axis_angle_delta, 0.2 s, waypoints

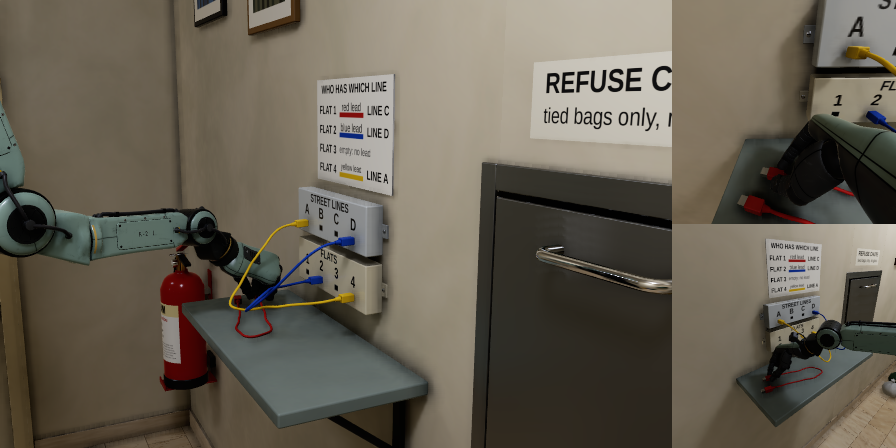R 560 411 30, 4 57 -82, 100 -6 0, 2, tips 21 41 149, 22 70 150, 8 53 78, -13 50 70. Camera 429 -977 434, 21 96 -18, 98 -22 0

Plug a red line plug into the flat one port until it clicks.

position: -0.3 -0.4 0.9; rotation: -0.01 0.01 -1.00 7.9; gripper: 0.0; thumb: 0.1 1.6 -0.5; index: 0.2 -1.4 -0.5; middle: 0.0 0.0 -0.2; ring: 0.0 0.1 -0.2
